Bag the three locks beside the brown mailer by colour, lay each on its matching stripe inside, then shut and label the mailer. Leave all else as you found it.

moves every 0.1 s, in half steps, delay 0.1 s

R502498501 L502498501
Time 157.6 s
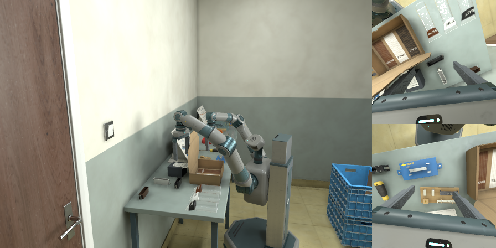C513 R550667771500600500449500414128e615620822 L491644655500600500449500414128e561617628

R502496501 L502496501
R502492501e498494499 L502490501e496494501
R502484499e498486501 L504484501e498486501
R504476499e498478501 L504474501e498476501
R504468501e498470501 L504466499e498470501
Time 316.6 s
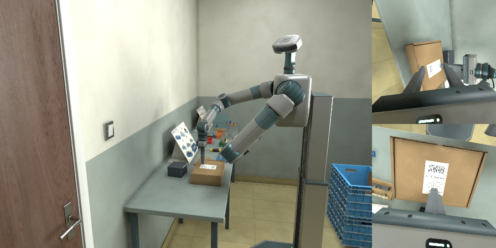C513 R529673695501600500477500403000e575566755 L561653673426564518437423515060e563616592

R501522498e497510488
hold
hold
hold
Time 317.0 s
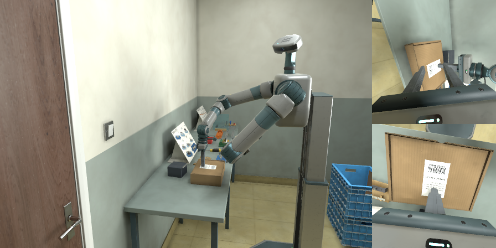C513 R529676696500600500477500403000e575568754 L561653673425564518437423515060e563616592

hold
hold
hold
hold
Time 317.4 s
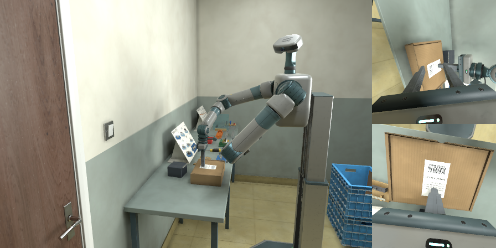C513 R529676696500600501477501403000e575568754 L561653673425564518437423515060e563616592

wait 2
R501490498
R502468499500500500540
R505440505500500500540
R514412515500500500540
R534396541500500500533
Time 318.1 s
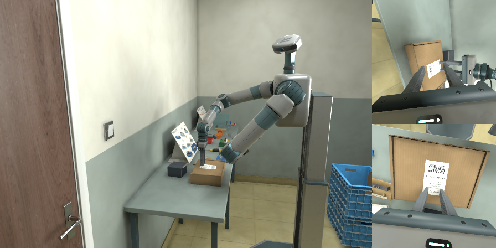C513 R529671696500600500477500403046e575566755 L561653673426564518437424515060e563616592

R548392564e540426580
R552402569
R545422558
R531452537
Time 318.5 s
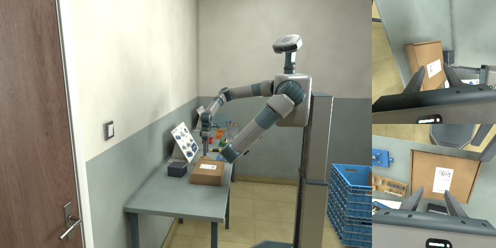C513 R536655705499600500477500403070e580555767 L561653673426564518437423515060e563616592

R515476517
R505490503
hold
hold
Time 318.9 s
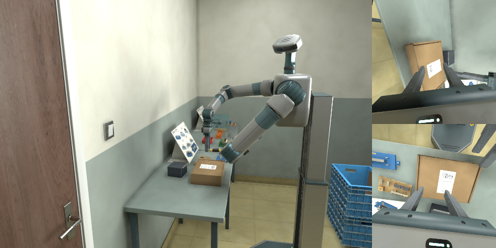C513 R538650709500600500477500403070e584550772 L561653673426564518437423515060e563616592

hold
hold
hold
hold
hold
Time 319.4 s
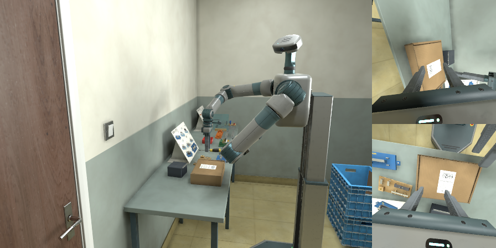C513 R538650709500600500477500403070e584550772 L561653673425564518437423515060e563616592

hold
hold
hold
hold
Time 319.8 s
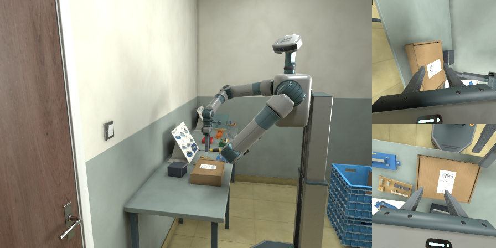C513 R538650709500600500477500403070e584550772 L561653673426564518437423515060e563616592

hold
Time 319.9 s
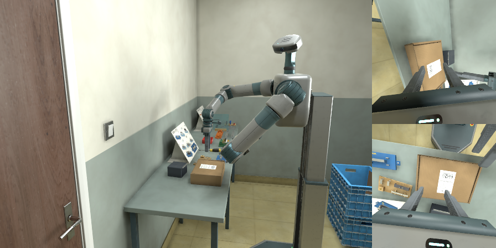C513 R538650709500600500477500403070e584550772 L561653673426564518437423515060e563616592

hold
hold
hold
hold
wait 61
done
